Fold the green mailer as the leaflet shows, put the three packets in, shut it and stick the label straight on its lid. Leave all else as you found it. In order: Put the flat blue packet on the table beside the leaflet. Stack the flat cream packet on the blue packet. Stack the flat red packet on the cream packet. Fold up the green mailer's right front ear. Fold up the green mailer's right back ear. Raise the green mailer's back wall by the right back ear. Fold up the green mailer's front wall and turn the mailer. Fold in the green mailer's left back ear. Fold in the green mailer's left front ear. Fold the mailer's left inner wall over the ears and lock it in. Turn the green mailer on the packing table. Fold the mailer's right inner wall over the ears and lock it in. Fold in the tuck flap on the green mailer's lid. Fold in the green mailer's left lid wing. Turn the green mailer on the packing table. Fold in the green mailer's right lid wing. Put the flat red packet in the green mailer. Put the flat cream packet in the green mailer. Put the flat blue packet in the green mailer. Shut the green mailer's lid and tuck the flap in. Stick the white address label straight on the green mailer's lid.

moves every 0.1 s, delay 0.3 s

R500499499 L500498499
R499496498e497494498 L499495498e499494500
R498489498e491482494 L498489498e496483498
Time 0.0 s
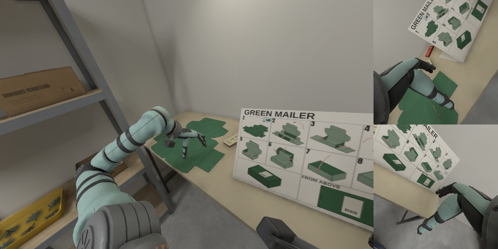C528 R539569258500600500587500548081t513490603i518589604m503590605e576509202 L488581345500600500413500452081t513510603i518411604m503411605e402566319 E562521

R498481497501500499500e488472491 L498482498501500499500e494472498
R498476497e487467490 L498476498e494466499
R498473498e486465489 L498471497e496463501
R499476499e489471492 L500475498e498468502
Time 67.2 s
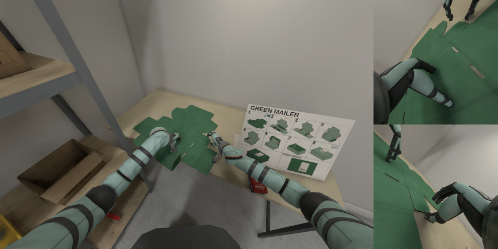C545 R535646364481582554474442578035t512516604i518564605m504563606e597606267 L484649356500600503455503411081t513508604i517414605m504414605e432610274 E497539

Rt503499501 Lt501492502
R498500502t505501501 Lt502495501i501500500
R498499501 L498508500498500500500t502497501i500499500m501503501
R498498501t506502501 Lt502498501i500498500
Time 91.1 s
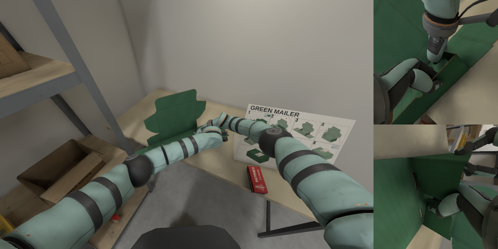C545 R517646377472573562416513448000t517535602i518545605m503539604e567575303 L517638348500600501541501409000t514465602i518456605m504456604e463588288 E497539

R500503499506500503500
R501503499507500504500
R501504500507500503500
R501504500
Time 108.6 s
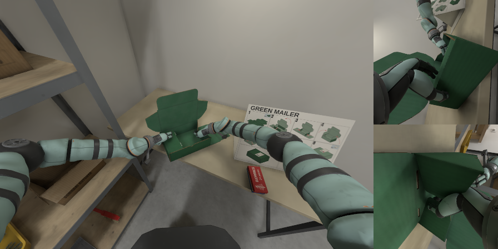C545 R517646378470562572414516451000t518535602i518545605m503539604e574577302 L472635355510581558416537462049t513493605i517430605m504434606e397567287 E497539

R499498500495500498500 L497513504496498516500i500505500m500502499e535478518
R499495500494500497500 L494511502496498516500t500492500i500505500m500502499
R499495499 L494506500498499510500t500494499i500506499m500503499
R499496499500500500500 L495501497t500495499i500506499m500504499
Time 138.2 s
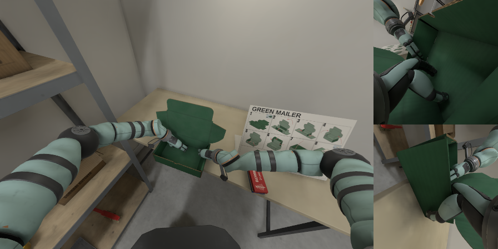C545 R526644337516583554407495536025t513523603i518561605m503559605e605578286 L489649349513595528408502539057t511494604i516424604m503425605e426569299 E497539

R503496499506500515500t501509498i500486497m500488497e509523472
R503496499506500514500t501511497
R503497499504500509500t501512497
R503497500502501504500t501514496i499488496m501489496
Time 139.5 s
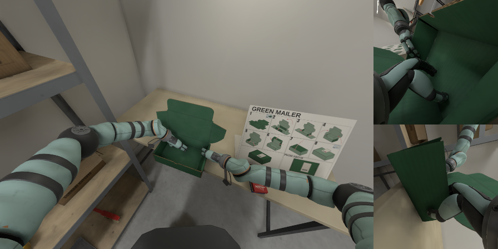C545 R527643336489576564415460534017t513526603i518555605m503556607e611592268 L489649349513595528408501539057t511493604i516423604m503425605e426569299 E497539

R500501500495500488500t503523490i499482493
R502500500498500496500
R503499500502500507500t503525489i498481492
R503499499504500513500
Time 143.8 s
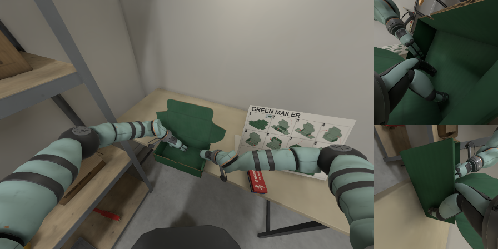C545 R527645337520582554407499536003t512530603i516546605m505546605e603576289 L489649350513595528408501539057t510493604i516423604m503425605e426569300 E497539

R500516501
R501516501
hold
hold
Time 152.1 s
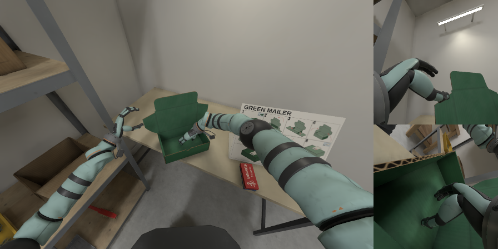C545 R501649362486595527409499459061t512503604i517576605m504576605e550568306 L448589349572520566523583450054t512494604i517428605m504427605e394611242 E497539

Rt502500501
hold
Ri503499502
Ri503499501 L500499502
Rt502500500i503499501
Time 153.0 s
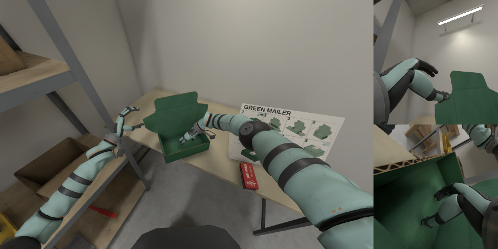C545 R501649363486595527409498459060t512503605i517576606m504576605e550569306 L448590349572520566523583450054t512494604i517428605m504427605e395611243 E497539

R502508496501498498500t501509500i501493501m500499500 L500499506
R503508494501498499500t502504500i502495501m500501500 L500499509499501500500
R505508492500498499500t503501500i502497501m500502500 L500499509
R505508490500497498500t503500500i503498501m500503500 L500498509500501500500
R505507490t504498500i504499500 L500498508
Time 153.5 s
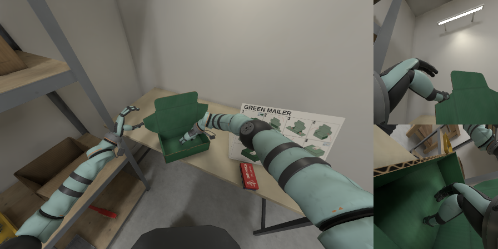C545 R502649362486595528409499458053t510508605i515575605m504571605e551568306 L448590350572520566523583450054t512494604i517428605m504427605e395610244 E497539

R505507492500498498500t504497500 L501498506
hold
Ri504498501m500501500
Rt504497501i504499501
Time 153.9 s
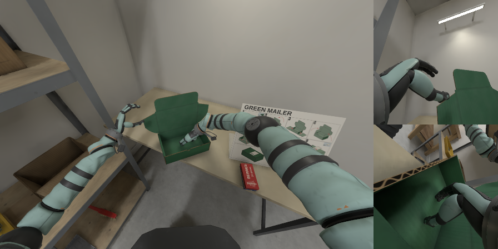C545 R503649359485595527410499456054t509508604i513576605m503573605e555565307 L448589354573520565522583449054t512494604i517428605m504427605e394608248 E497539

hold
hold
Rt504497500
L502499500
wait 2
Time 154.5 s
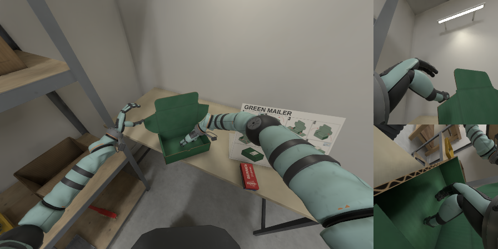C545 R503649359485595527410499456056t508507605i514576605m503575605e555565307 L448589355573520565522583449054t512494604i517428605m504427605e394608248 E497539

hold
R502507496 L501499498 B501500500
R501507493 L500499495 B503500499
R499507490 L498499492 B507499497
R498507487500498499500 L497499489 B510499496
R498507486 L497499488500499500500 B512499495
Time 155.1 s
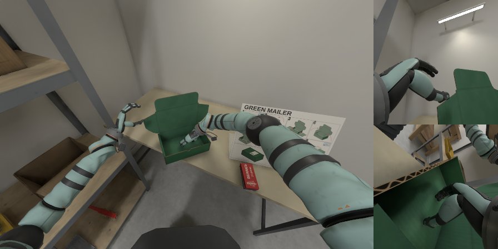C545 R503649359485595527410499456057t509506604i514576605m503575605e555565307 L448589354573520565522583449054t512494604i517428605m504427605e394608248 E497539

R497507486500498498500 L496500487 B512499495
R498507486500498498500 L497499487500499500500 B512499495
R498507487 L497499487 B511499496
R499507489500498499500 L498499490 B509500497
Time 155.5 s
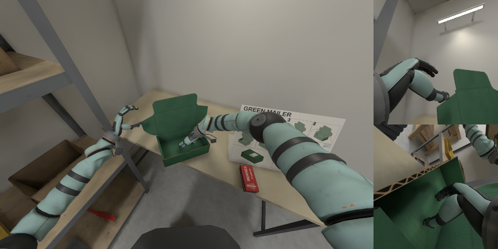C545 R501649354485595527411498455058t509505604i514576605m503575605e557562308 L446589350573520565523583449054t512494604i517428605m504427605e393609243 E497539

R500507492 L499499494 B506500498
hold
hold
hold
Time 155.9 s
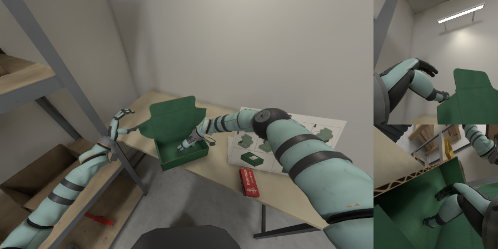C545 R499649350484595527412498453058t509506604i514576605m503575605e558559308 L444589344572520566523583449054t512494604i517428605m504427605e392610237 E497539

R501503499500500500500 L502498508502502501500
R501506499 L505498517503505502500
R501507499 L518499518
L532499516501501501500
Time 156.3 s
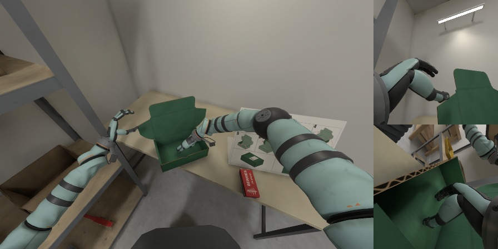C545 R499649349484595527412499453058t510505604i514576605m503575605e558559308 L444589344572520566523583449054t512494604i517428605m504427605e392610237 E497539

R502507499 L539499515501500501500
L537499514502499502500
L524500508507498504500
L511502501513498506500
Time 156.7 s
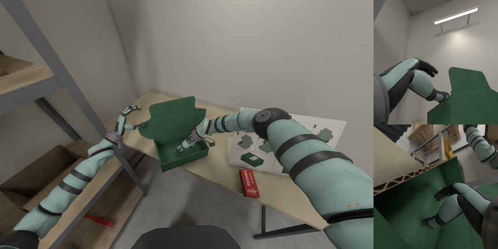C545 R499649349484595527412498453058t510504604i515575605m503575605e559559308 L452589351575519563520585451054t512494604i517428605m504427605e395609247 E497539

L504502498515498507500
L501501498515498507500
L501502498516498507500
L502502498516498507500
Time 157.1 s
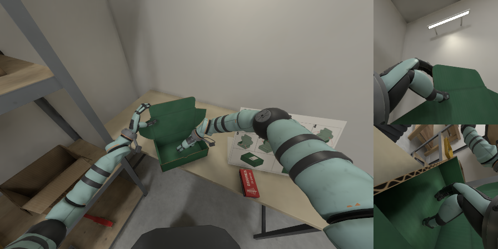C545 R498649349484595527412498453058t510505604i515575605m503575605e558559308 L462590355572516567515591462054t512494604i517428605m504427605e404613252 E497539

L502502499516499507500i501501500
L502502500516500507500t497500500
L503503499516500507500t495500500
L503504498517500507500t492500500i502503501
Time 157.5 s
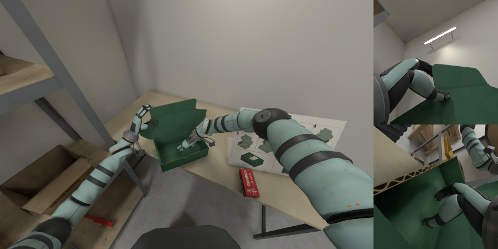C545 R498649349484595527412498453058t510505604i515575605m503575605e558559308 L463590354569507572506599485055t515494604i517426605m504427605e406614253 E497539

L503505498517500507500t491501500
L503505498517501507500t490502500i502505501
L503505498517501507500t489503500
L503506498517502508500i502506500
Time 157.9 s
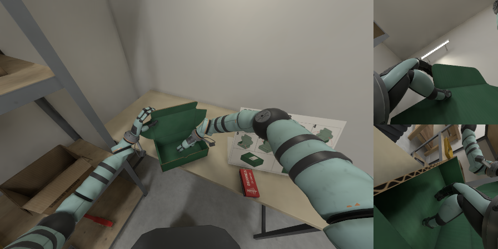C545 R499649350484595527412498453058t510504604i515575605m503575605e558560308 L463591353569496572496599509054t518493604i517425605m504427605e408613257 E497539

L504509498516502508500t490505499i502505500
L504512497514502508500t491506499i502505500
L505518496509501506500t492508499
L505523495502500502500t494509499
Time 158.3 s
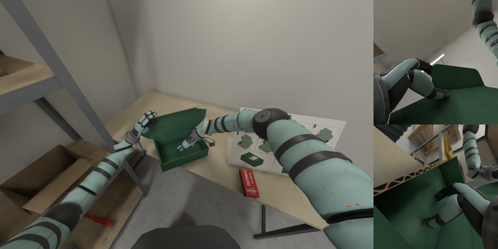C545 R498649350484595527412498453058t510504604i515575605m503575605e558560308 L464593351572485568487593534051t514490605i517426605m504427605e409611262 E497539

L505525497495498498500t496509499
L504524499490497496500t498507499
L502515500492498497500t500504499i501504500
L499505500t502503500
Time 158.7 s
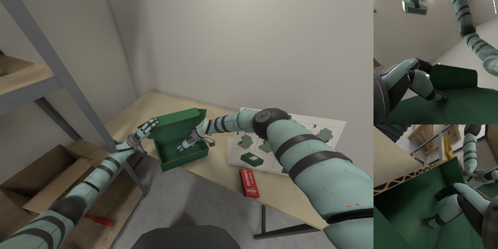C545 R499649349484595527412498453058t510504604i515575605m503575605e558559308 L466600348574481564482587546052t508493604i518428605m504427605e411610265 E497539

L483500494498500500500t504500500i500503500m500501500
L467497487496500499500t505499501i499500500m500501500
L469494489491499497500t505497501i498498500m500499500
L480492495486499495500
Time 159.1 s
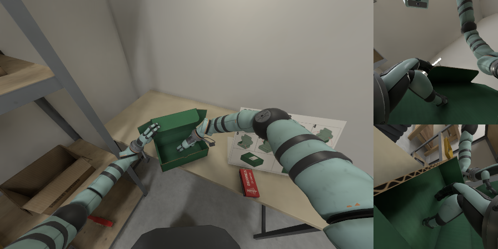C545 R498649349484595527412498453058t510504604i515575605m503575605e558559308 L466606347572484568486592537061t507499603i519426605m503425605e413613262 E497539

L487490498484499494500
L491488498483499494500
L492486498483498494500
L493485499484498494500
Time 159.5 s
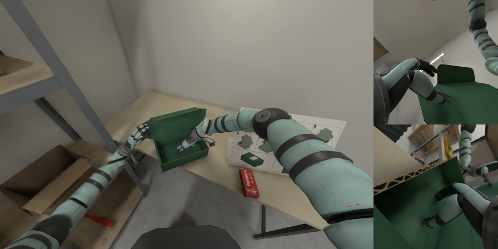C545 R499649349484595527412498453058t510504604i515575605m503575605e559559308 L455604343571490570489596524060t512498604i518425605m503425605e405614252 E497539

L495485500484499493500
L496485500484499493500
L497486500483498494500
L497486500483498494500
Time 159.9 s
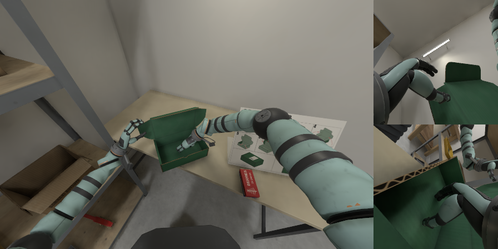C545 R498649349484595527412498453058t510504604i515575605m503575605e558559308 L451599343569503572498600498060t513497605i518425605m503424605e399613244 E497539

L496486500484499494500
L496487501484499494500
L496487503484499494500
L495487505483499494500
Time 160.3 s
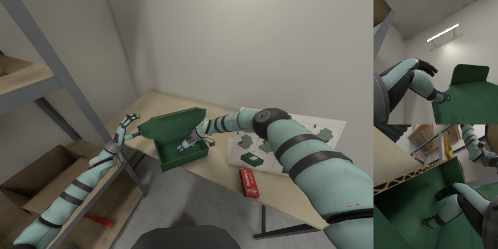C545 R498649349484595527412498453058t510504604i515575605m503575605e558559308 L449593343568515572508596472060t513497605i518425605m503424605e395612239 E497539

L494489508483498495500
L494492512484498495500
L493495515484499494500
L493498517483499494500
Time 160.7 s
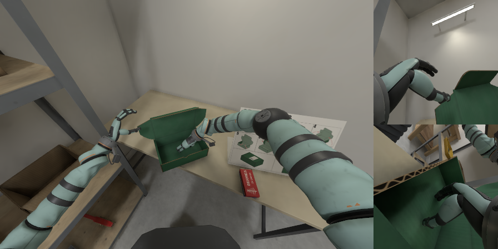C545 R498649349484595527412498453058t510504604i515575605m503575605e558559308 L446588344570526567517584449060t513497605i518425605m503424605e391609238 E497539

L493500518483498494500
L494502518483498494500
L495505517483499495500
L494507516484499495500
